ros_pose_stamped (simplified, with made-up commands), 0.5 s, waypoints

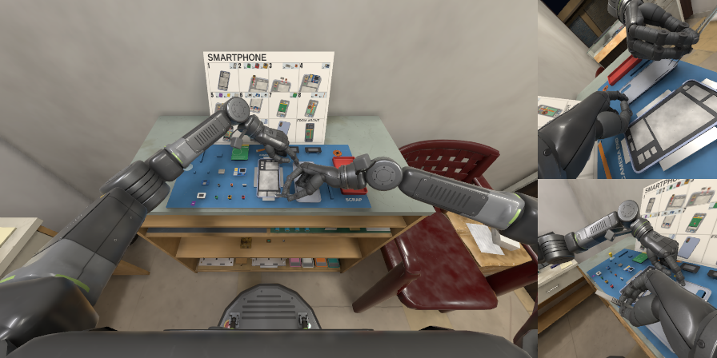R 362 -56 71, -39 70 -60, 86 51 3, 3, tips 15 37 124, 24 56 125, 7 55 125, -10 43 56, -22 41 51. L 530 -37 15, -1 -16 -99, 9 98 -16, 0, tips 32 -78 94, 29 -110 121, 5 -40 64, -10 -37 59, -22 -37 55. Base. Head 0 50. Camera 89 -1 494, 61 0 -79, 0 -100 0
right_pose: {position: {x: 0.3619, y: -0.0562, z: 0.0705}, orientation: {x: -0.438, y: -0.780, z: -0.235, w: 0.381}}
right_gripper: {position: 0.0029}
right_thumb: {thumb_x: 0.0152, thumb_y: 0.0374, thumb_z: 0.1241}
right_index: {index_x: 0.0241, index_y: 0.0556, index_z: 0.1247}
right_middle: {middle_x: 0.0069, middle_y: 0.0552, middle_z: 0.1253}
right_ring: {ring_x: -0.0102, ring_y: 0.0432, ring_z: 0.0560}
right_little: {little_x: -0.0218, little_y: 0.0415, little_z: 0.0511}
left_pose: {position: {x: 0.5298, y: -0.0368, z: 0.0152}, orientation: {x: -0.043, y: -0.996, z: 0.079, w: 0.004}}
left_gripper: {position: 0.0000}
left_thumb: {thumb_x: 0.0324, thumb_y: -0.0782, thumb_z: 0.0943}
left_index: {index_x: 0.0291, index_y: -0.1101, index_z: 0.1214}
left_middle: {middle_x: 0.0054, middle_y: -0.0403, middle_z: 0.0638}
left_ring: {ring_x: -0.0101, ring_y: -0.0375, ring_z: 0.0591}
left_little: {little_x: -0.0221, little_y: -0.0371, little_z: 0.0549}
base: {forward: 0.0000, left: 0.0000, turn_left: 0.000}
head: {pan: -0.002, tilt: 0.874}

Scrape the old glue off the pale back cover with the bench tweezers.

right_pose: {position: {x: 0.3853, y: -0.0935, z: 0.0771}, orientation: {x: -0.329, y: -0.878, z: -0.195, w: 0.289}}
right_gripper: {position: 0.0000}
right_thumb: {thumb_x: 0.0174, thumb_y: 0.0532, thumb_z: 0.1182}
right_index: {index_x: 0.0217, index_y: 0.0472, index_z: 0.1212}
right_middle: {middle_x: 0.0059, middle_y: 0.0476, middle_z: 0.1227}
right_ring: {ring_x: -0.0106, ring_y: 0.0428, ring_z: 0.0555}
right_little: {little_x: -0.0214, little_y: 0.0414, little_z: 0.0510}
left_pose: {position: {x: 0.5293, y: -0.0358, z: 0.0104}, orientation: {x: -0.044, y: -0.997, z: 0.069, w: 0.003}}
left_thumb: {thumb_x: 0.0331, thumb_y: -0.0776, thumb_z: 0.0945}
left_index: {index_x: 0.0278, index_y: -0.1042, index_z: 0.1238}
left_middle: {middle_x: 0.0054, middle_y: -0.0403, middle_z: 0.0637}
left_ring: {ring_x: -0.0101, ring_y: -0.0375, ring_z: 0.0589}
left_little: {little_x: -0.0219, little_y: -0.0371, little_z: 0.0549}
base: {forward: 0.0000, left: -0.0001, turn_left: 0.000}
head: {pan: -0.004, tilt: 0.872}
